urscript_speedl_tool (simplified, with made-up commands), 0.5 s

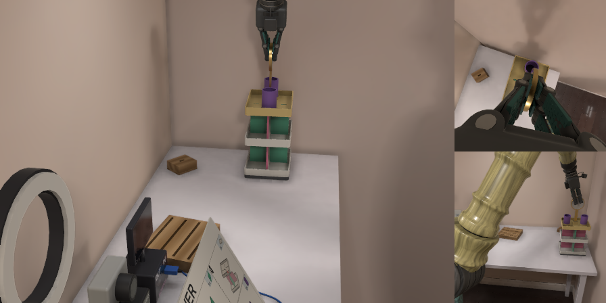R 122 404 1641, 4 94 33, 99 0 -12, 7. Base. Camera 765, 0 40 92, 100 0 0

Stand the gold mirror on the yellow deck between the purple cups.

speedl(in_tool([-0.009, 0.001, 0.024, 0.00, 0.00, 0.00]), a=5)
rq_move(255)
set_base([0.000, 0.000, 0.000])
